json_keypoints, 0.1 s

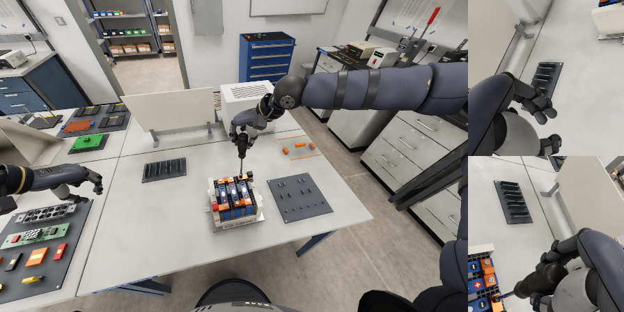R 522 -55 304, 0 0 -100, 59 80 0, 23, tips 15 28 124, 23 66 125, 5 65 125, -10 41 57, -22 41 52. L 392 400 243, -1 0 -100, -82 57 0, 19, tips 15 -30 124, 24 -64 125, 7 -64 125, -10 -40 66, -22 -39 60. Base. Camera 129 -5 676, 67 -4 -74, -5 -100 0
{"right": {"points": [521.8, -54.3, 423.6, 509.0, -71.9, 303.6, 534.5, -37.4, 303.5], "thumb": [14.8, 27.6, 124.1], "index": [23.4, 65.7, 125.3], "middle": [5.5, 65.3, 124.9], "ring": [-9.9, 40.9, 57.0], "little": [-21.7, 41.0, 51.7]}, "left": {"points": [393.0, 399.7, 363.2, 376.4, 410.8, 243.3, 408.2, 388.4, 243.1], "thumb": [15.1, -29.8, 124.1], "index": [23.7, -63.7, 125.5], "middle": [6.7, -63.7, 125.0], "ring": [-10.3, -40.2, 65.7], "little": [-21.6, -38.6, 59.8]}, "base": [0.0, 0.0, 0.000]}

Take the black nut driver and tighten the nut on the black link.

{"right": {"points": [521.1, -53.1, 423.4, 509.5, -61.8, 303.5, 532.6, -45.3, 303.4], "thumb": [17.1, 49.2, 117.5], "index": [21.9, 54.3, 122.1], "middle": [6.0, 55.1, 121.2], "ring": [-9.9, 41.7, 56.1], "little": [-21.4, 41.4, 51.2]}, "left": {"points": [393.1, 400.1, 362.6, 376.2, 411.3, 242.7, 408.3, 388.8, 242.5], "thumb": [15.3, -29.8, 124.1], "index": [23.8, -63.7, 124.9], "middle": [6.6, -62.9, 125.0], "ring": [-10.3, -40.1, 65.6], "little": [-21.4, -38.6, 59.9]}, "base": [0.1, 0.0, 0.000]}
